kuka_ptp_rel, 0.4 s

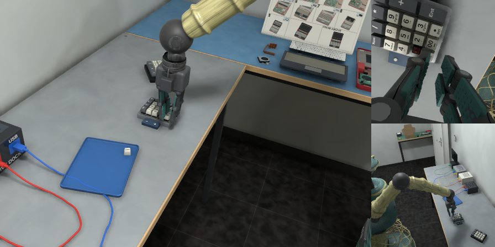R joints 141 15 19 102 -31 -48 111, 752 -172 58, 0 0 -100, -99 -13 0, 20. Torso joints 485. Camera 339 600 670, 34 -73 -60, -87 -48 10

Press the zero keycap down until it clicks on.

PTP_REL {A1 -1.41, A2 -0.95, A3 -0.64, A4 0.79, A5 -0.08, A6 2.52, A7 0.47}
